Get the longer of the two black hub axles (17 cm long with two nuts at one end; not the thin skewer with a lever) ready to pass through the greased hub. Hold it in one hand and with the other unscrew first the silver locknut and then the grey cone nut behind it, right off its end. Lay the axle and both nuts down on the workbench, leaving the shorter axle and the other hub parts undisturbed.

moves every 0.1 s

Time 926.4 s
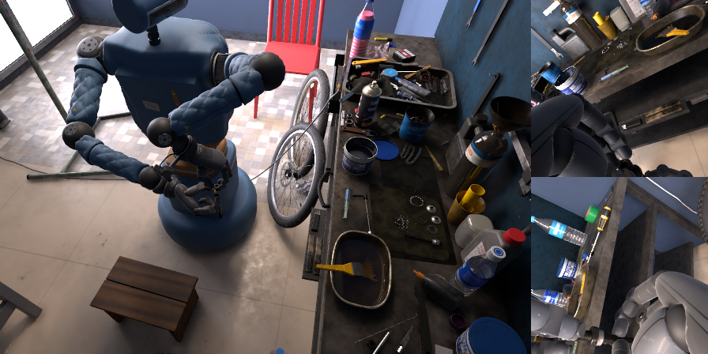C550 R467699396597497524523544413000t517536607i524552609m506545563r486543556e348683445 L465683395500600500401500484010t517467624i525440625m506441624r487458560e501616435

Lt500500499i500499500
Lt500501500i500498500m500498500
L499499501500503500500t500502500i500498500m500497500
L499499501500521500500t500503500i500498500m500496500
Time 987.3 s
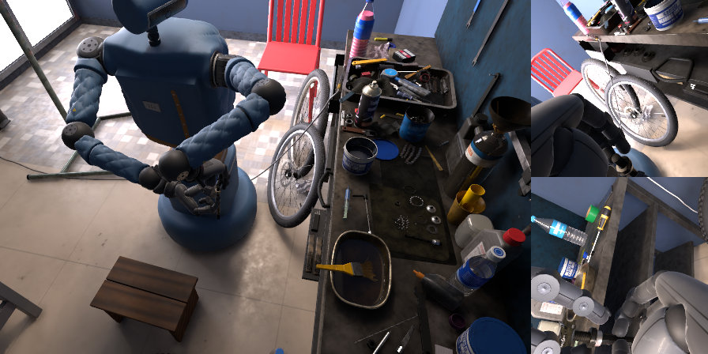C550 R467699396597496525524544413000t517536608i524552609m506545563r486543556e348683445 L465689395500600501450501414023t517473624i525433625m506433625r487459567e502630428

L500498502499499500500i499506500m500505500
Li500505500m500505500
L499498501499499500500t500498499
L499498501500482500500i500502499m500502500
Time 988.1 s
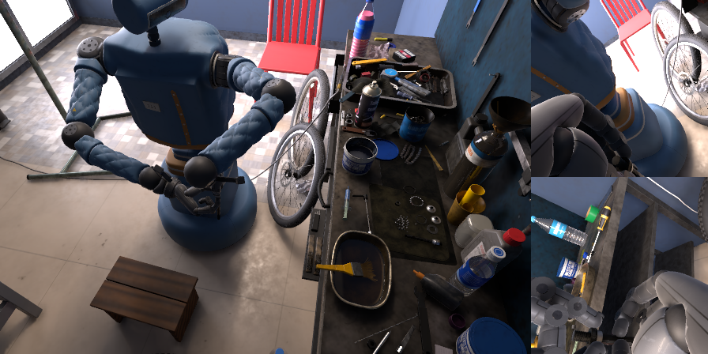C550 R467699396597496525524544413000t517536608i524552609m506545563r486543556e348683445 L466689396500600499510499400013t516468624i525439625m506440625r487459567e510632431

L499498503500446500500
L500498503500446501500t501496499i500502499e539517523
L499498503500446501500
L499498502500446500500i500502499
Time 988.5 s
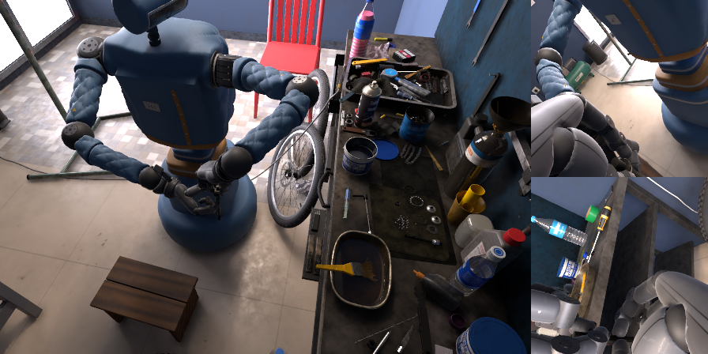C550 R467699396597496525524544413000t517536608i524552609m506545563r486543556e348683445 L466689396500600499586500449012t517468623i525440624m506440625r487459567e527637443

L499497502500447500500t501496500
L498498502500450501500e525506531
L498498502500455501500
L498498502500459501500t501496499
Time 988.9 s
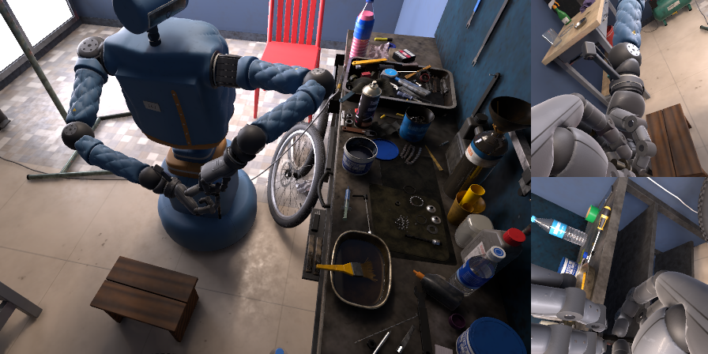C550 R467699396597496525524544413000t517536608i524552609m506545563r486543556e348683445 L466689396500600499598500522011t517467624i525440624m506439625r487459567e539640457

L498498502500462501500i500501500
L498498502500464501500
L498499501500465500500e504506504
L499499501501464500500
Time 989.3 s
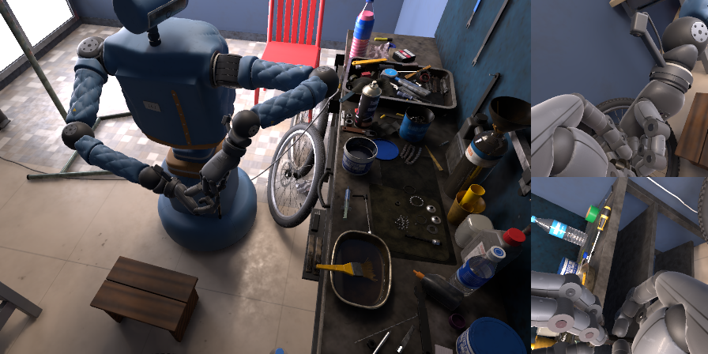C550 R467699396597496525524544413000t517536608i524552609m506545563r486543556e348683445 L465689396500600499571501570010t517466624i525440624m506439625r487459567e543643463

L499499501501462500500t500496499e497500493
L498498501500461500500i500501500m500501499
L498499501500459500500
L499498500500457500500t501497499
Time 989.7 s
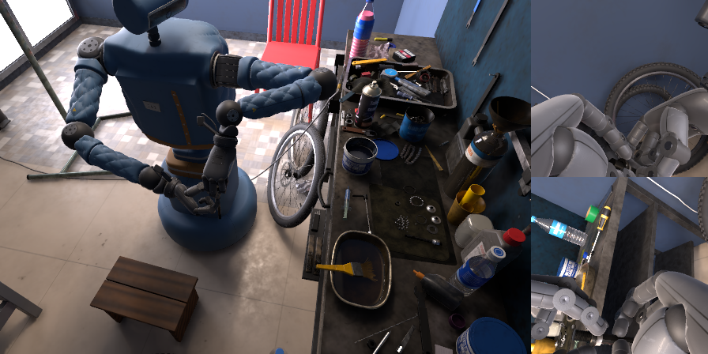C550 R467699396597496525524544413000t517536608i524552609m506545563r486543556e348683445 L465689396499600499520501598010t516466624i525440625m506439625r487459567e540641458

L499499500500454500500
L499499500501451500500m500502500
L499499500501448499500t501498499
L499499501501446499500e455479464
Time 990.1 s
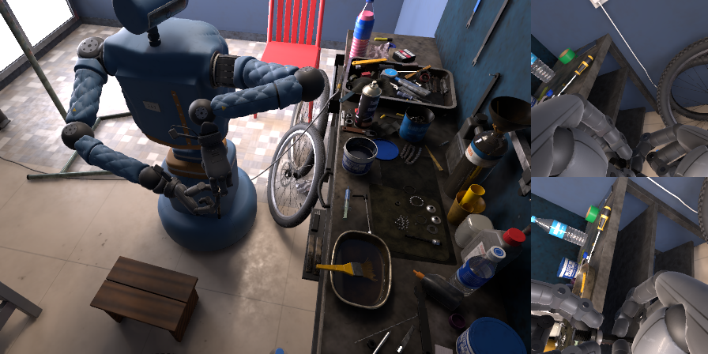C550 R467699396597496525524544413000t517536608i524552609m506545563r486543556e348683445 L465689396498600499458500591010t517466623i525440625m506439625r487459567e526632444

L499499501501445499500m500502499e454478470
L500499501501445499500e454479476
L500499501501445499500t500498500e456480482
L500498501501446500500e461481488
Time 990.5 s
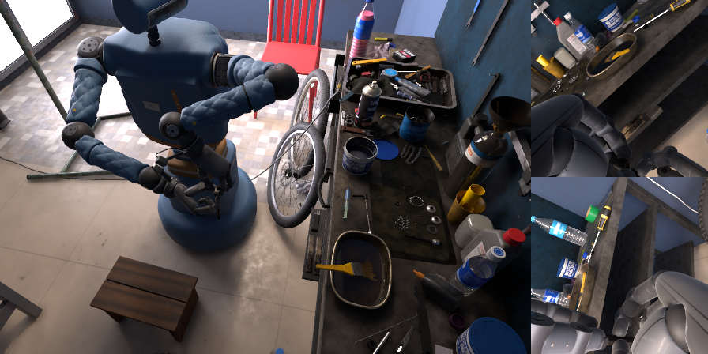C550 R467699396597496525524544413000t517536608i524552609m506545563r486543556e348683445 L465689395499600499402500520010t517466623i525440625m506440624r487459567e508623434

L499498502500460500500t500498500e471488492
L499498502500482499500
Lt500499500
hold
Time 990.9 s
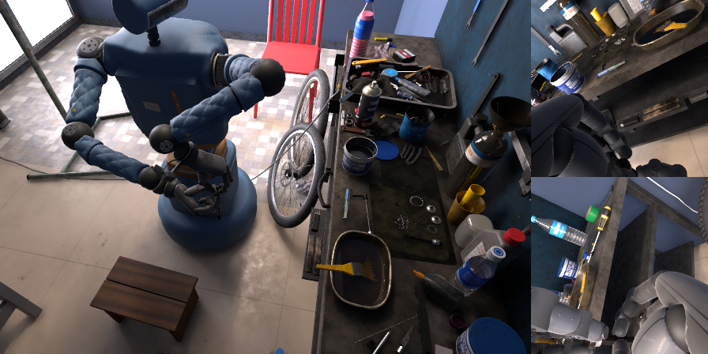C550 R467699396597496525524544413000t517536608i524552609m506545563r486543556e348683445 L465689395500600499401500484010t517466623i525439625m506440624r487459567e501619433

hold
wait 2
L499499502i500502499
hold
hold
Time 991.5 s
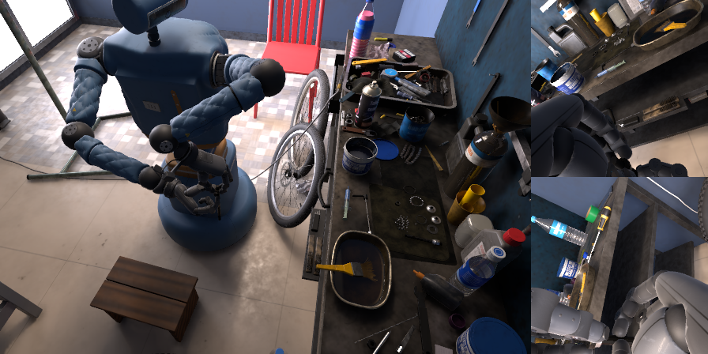C550 R467699396597496525524544413000t517536608i524552609m506545563r486543556e348683445 L465689396500600499401500484010t517466624i525440625m506440624r487459567e501619433

Lt499499500i500501499m500501500
L500499501t499506500i501495499m500494500
L500499501501500501500t499508500i501493500m500492500
Lt500508500i501492500m500492500
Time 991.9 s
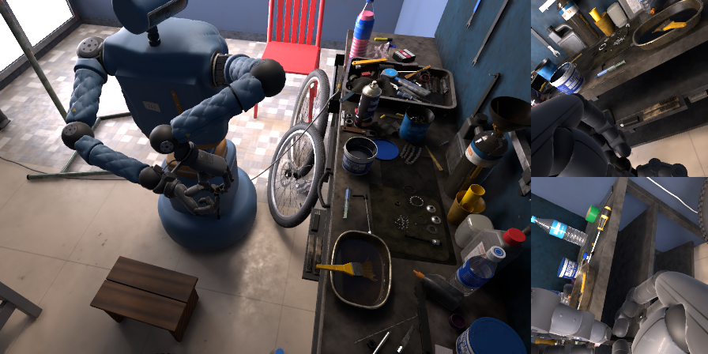C550 R467699396597496524524544413000t517536608i524552609m506545563r486543556e348683445 L465689396500600500401500484018t516470624i525436624m506436624r487459567e501620433

L499498501500504500500t501504500i500496501m500497500
L499498502500523500500t501501500i500499500
L499498502499543500500
L499498502499552500500t500499500i500501500e526500515
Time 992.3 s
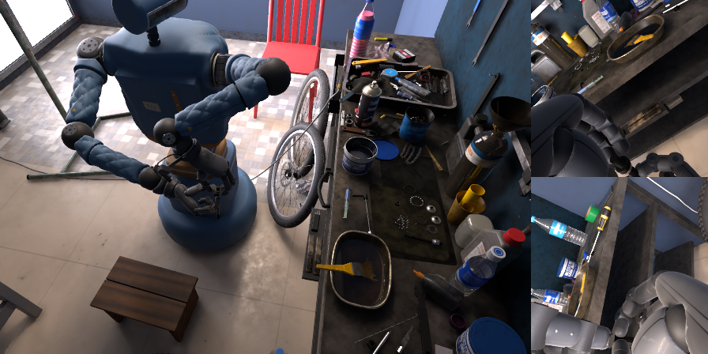C550 R467699396597496525524544413000t517536608i524552609m506545563r486543556e348683445 L465689396499600500402499518025t517474624i525432624m506433624r487459567e506620435

L499498502500554500500
L499499502500554500500
L499499502500554500500e546527524
L499498502499553500500
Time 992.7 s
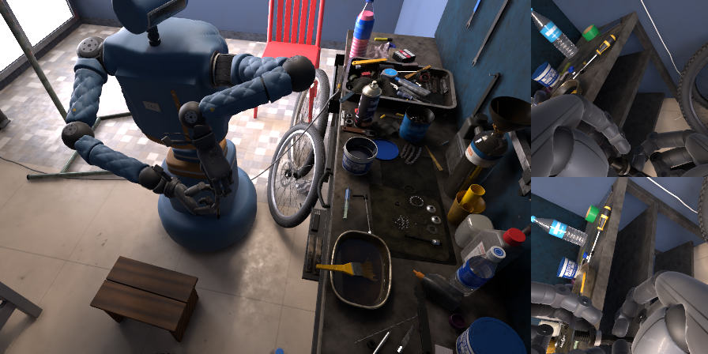C550 R467699396597496525524544413000t517536608i524552609m506545563r486543556e348683445 L465689396500600501439499579024t517474624i525433624m506433624r487459567e524625445

L500499502499551500500
L500498502500547500500
L500498502500544500500e525523526
L500499502500541501500
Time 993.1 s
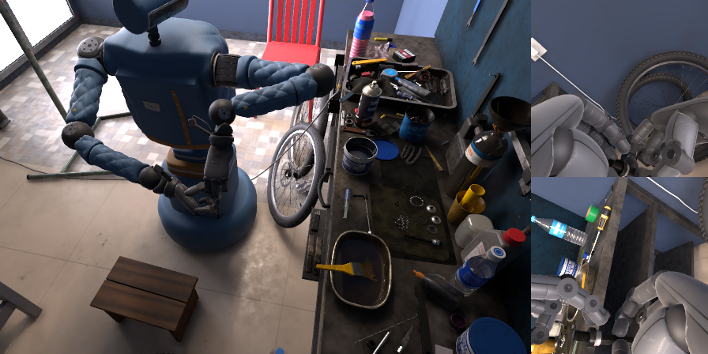C550 R467699396597496525524544413000t517536608i524552609m506545563r486543556e348683445 L465689396500600501510499600024t517473624i525433624m506433624r487459567e539638458

L500499502500539501500
L500498501500538500500
L500498501499537500500
L500499501499537500500
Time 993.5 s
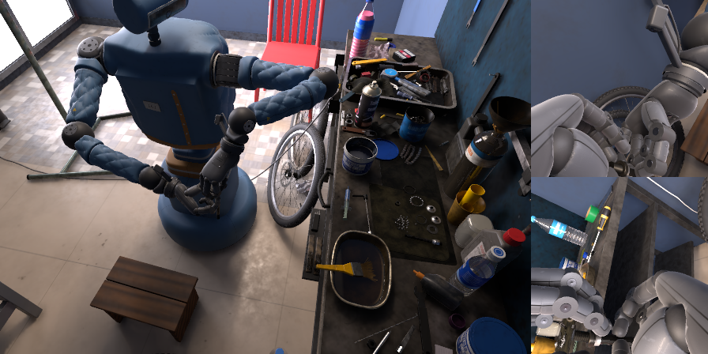C550 R467699396597496525524544413000t517536608i524552609m506545563r486543556e348683445 L465689397499600501569500572024t517473624i525433624m506433624r487459567e543644463

L501499501499538500500e496505489
L500498501500540500500e492508482
Re501503501 L500499501500543499500
L500499501499546499500e480501471
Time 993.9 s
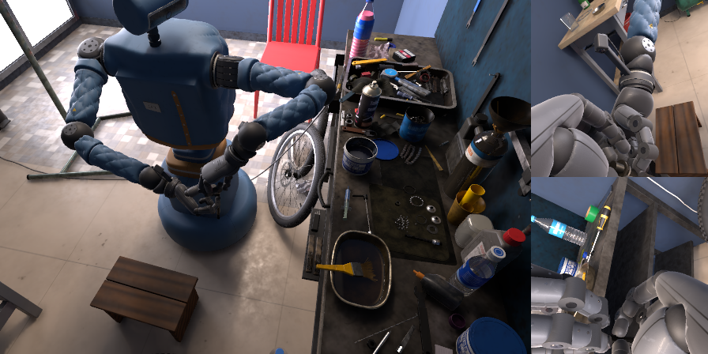C550 R467699396597496524524544413000t517536608i524552609m506545563r486543556e348683445 L466689396500600501598500520024t517473624i525433624m506433624r487459567e539646456

L499498502499549500500
L500500501500553500500
L499498500500554500500e463494461
L499499501500554500500
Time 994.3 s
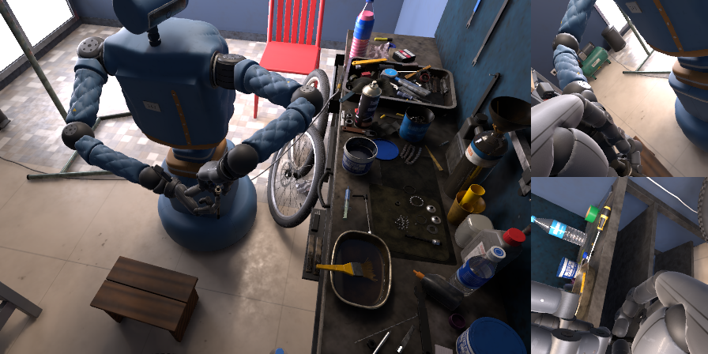C550 R467699396597496525524544413000t517536608i524552609m506545563r486543556e348683445 L466689396499600501583501445024t517473624i525433624m506433624r487459567e527645441

L500498501499555500500
L500499500499554499500e461497472
L499499500499553499500e463489478
L499498501499553499500e466475486
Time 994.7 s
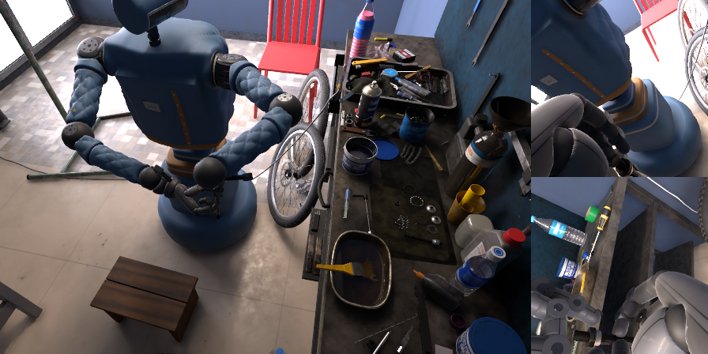C550 R467699396597496525524544413000t517536608i524552609m506545563r486543556e348683445 L466689396498600501516501401024t517473624i525433624m506433624r487459567e512643430

L499498501498553499500e468466491
L500497501498550499500e473468497
L500498501500531499500
hold
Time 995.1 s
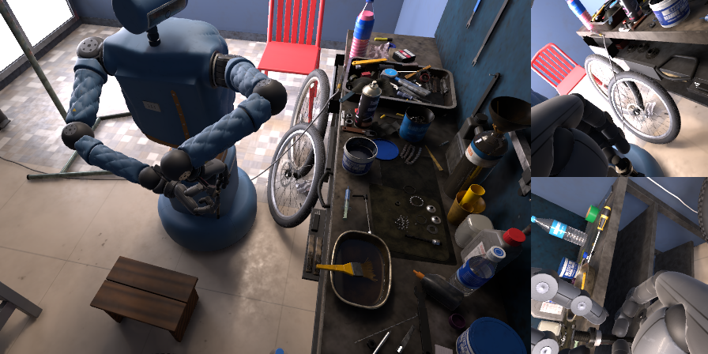C550 R466699396597496525524544413000t517536608i524552609m506545563r486543556e348683445 L466689396500600500453500412024t517473624i525433624m506433624r487459567e503631428

L500499500500501500500
hold
hold
L498498502499500500500t500497500i500502500m500502500
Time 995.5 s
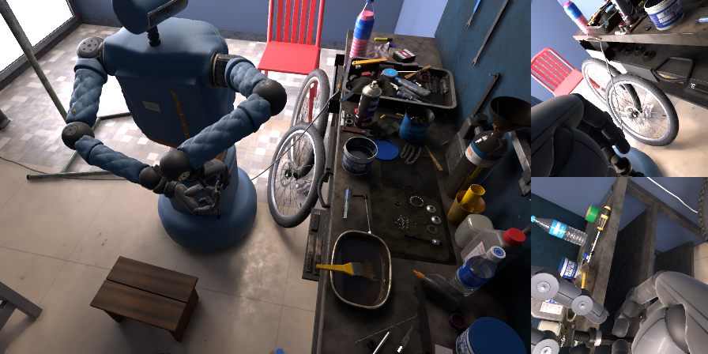C550 R467699396597496525524544413000t517536608i524552609m506545563r486543556e348683445 L466689395500600501450500413024t517473624i525433624m506433624r487459567e502631428

L498498502t500495500i500504500m500505500
L499498502499500499500t500495500i500504500
L499498502499496499500t500495500i500504500m500505500
L499498502499477500500t500498499i500501500m500501500e502501501
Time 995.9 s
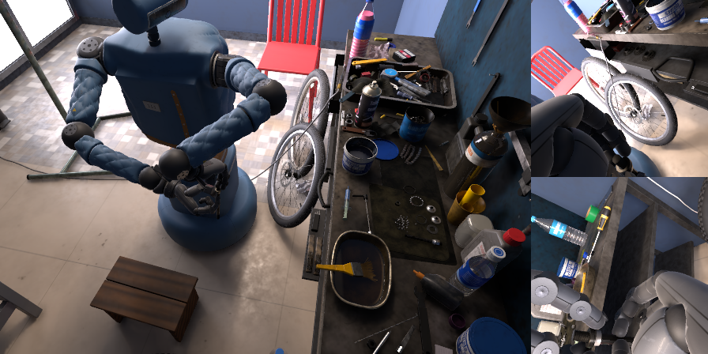C550 R467699396597496525524544413000t517536608i524552609m506545563r486543556e348683445 L465689396500600500451500413016t517469624i525436624m506437624r487459567e502631428

L500498502500457501500t501490497i500505499m500504498r500500498
L501498502500448501500t501484495i499507498m500507497r500500497e518505507
L501499502500446500500t502484495i499508498
L499498503500446500500r500500497
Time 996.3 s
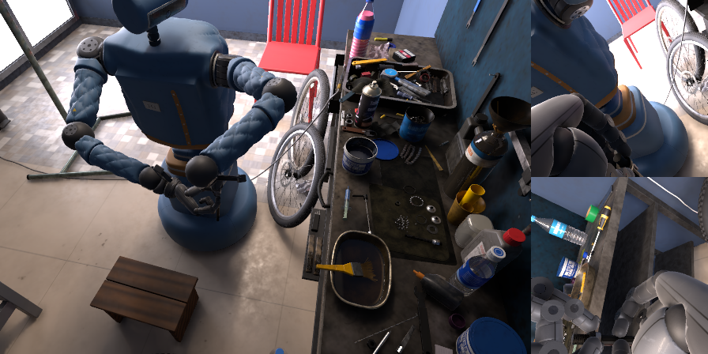C550 R467699396597496525524544413000t517536608i524552609m506545563r486543556e348683445 L466689396501600499523499403007t516464622i525438624m506443622r487459564e511632432

L499499503500446501500i499509497r500500497
L499499503500446501500t502490497i499508498m500501500e540517525
L499498503500446501500t502492497i500506498r500500497
L499499503500446501500t502493498i500505498m500500501
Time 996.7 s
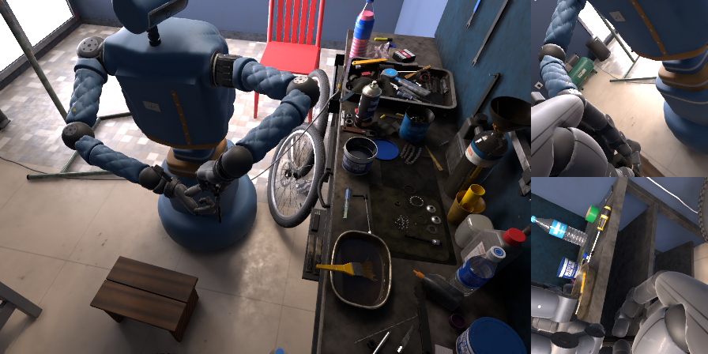C550 R467699396597496525524544413000t516536607i524552609m506545563r486543556e348683445 L466689396501600500588499452007t516464623i525438625m506443623r487459561e528638443

L498498503499447500500t502495499i500504499m500499501r500500497e531506535
L498499502499451500500t502495499r500499497
L498499502499456501500t502495499
L499499502500460501500t501496499i500503499m500499500r500499499
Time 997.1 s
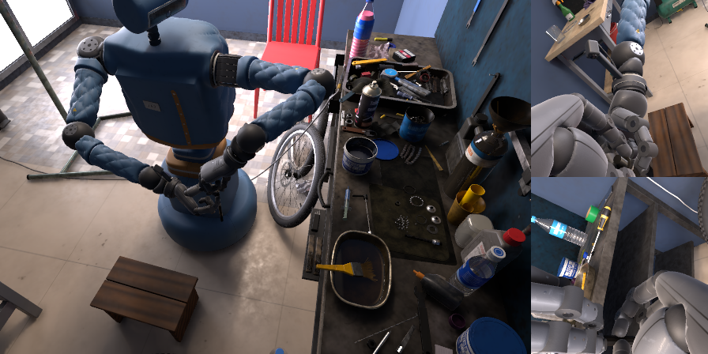C550 R466699396597496524524544413000t516536607i524552609m506545563r486543556e348683445 L465689396500600499597500525008t517465623i525438625m506442624r487459557e539641457

L498499502500463501500t501497499i500502499e508500515
L498499502500464500500t501498499m500499500r500500502e505501509
L498498502500464500500e503506503
L498499502500464500500t502495499r500500502e501506498
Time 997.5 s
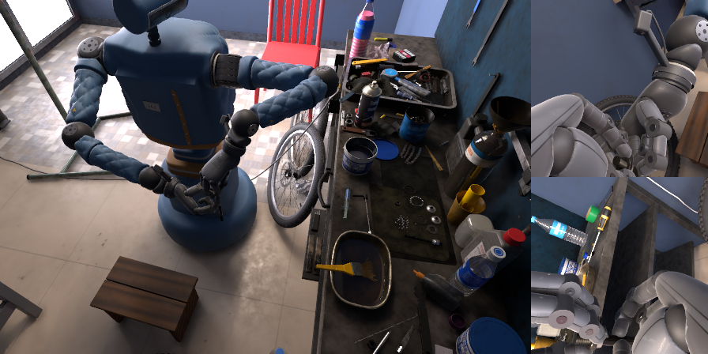C550 R466699396597496525524544413000t516536607i524552609m506545563r486543556e348683445 L465689396500600500569500572010t517466623i525439624m506441624r487458559e542643463

L499499501500463500500t502492498i500503499m500502499
L499499501500461500500t502490498i500504499m500503499r500499499e492496486
L498498501500459500500r500499498
L498499501500457500500t501492498
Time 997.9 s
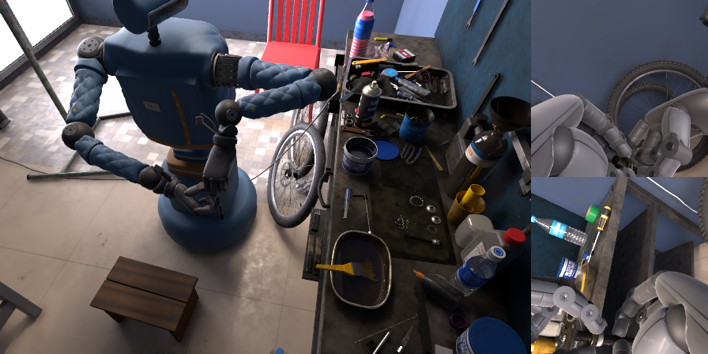C550 R467699396597496525524544413000t516536607i524552609m506545563r486543556e348683445 L465689396500600500525500597008t517465623i525439624m506441624r487458559e540641458

L498499500500453500500t501494498r500500498
L498499500500450500500t501496498i500503499m500502499e462474463
L499499500500447499500t501497499i500502500m500501499
L499499501501446499500r500500501e455480465
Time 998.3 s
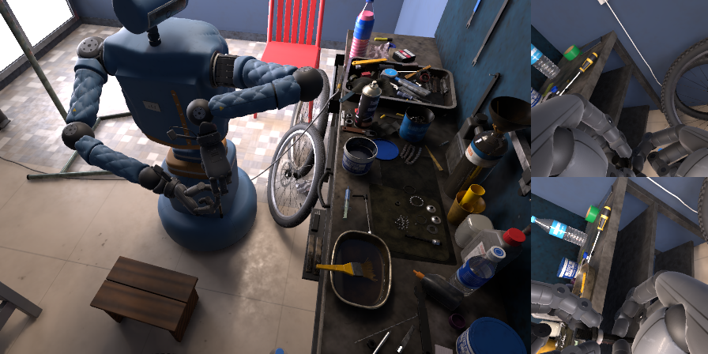C550 R466699396597496525524544413000t517536607i524552609m506545563r486543556e348683445 L465689396499600499454501589009t517465623i525439624m506441624r486458557e525632444

L499499501501446500500t501494498i500503499m500502499e454479472
L499499501501445500500e452474479
L500499501501445499500e457480483
L500498501501447499500t501493499i500504499m500503499r500500499e463486487
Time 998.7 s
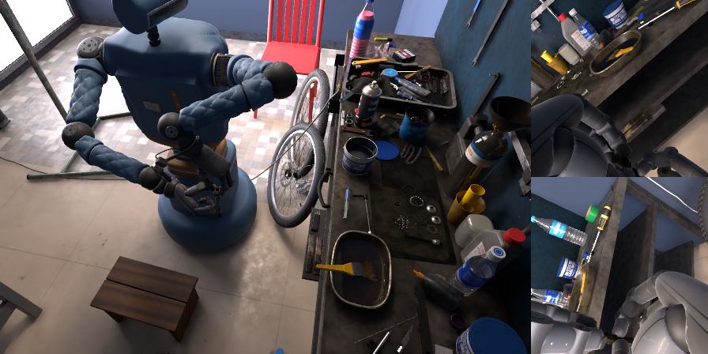C550 R467699396597496525524544413000t517536608i524552609m506545563r486543556e348683445 L465689396500600499401500517008t517465622i525439624m506441623r486457558e507622434

L499499501501464500500t502491498i500505499m500505498
Rt506515494 L499498501500486500500
Lt501492498e495498499
Lt500497499i500503499m500502499
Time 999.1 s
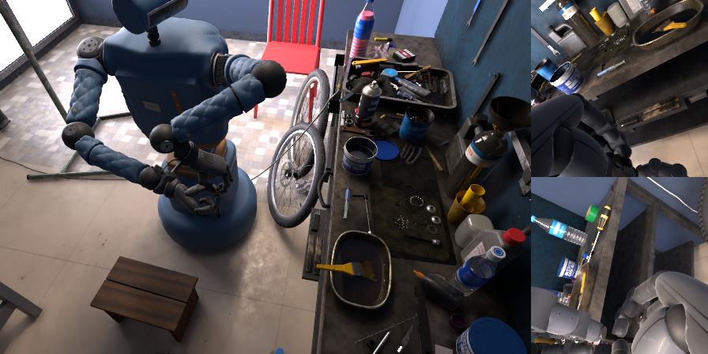C550 R467699396597496525524544413000t518536608i524552609m506545563r486543556e348683445 L465688395500600499401500484008t518464623i525438625m506441623r486458557e502620433

Lt500498500i500502500m500501500
Lt500499500r500500501
Lt500499500i500501500m500501500
L499499502501500499500t500499500i500500499m500500499r500500499
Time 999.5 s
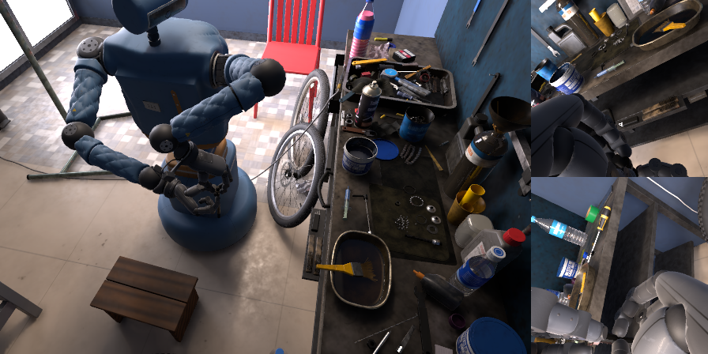C550 R467699396597496525524544413000t518536608i524552609m506545563r486543556e348683445 L465688395500600499401500484009t517465623i525438625m506441624r486458557e501619433

Lt500500499i500499500m500499500r500500499
L499499501500501500500t500501500i500498500m500498500
L499499501500518500500t500502500i500498500m500498500
L499499502500540500500t500505500i500496500m500495500r500500501
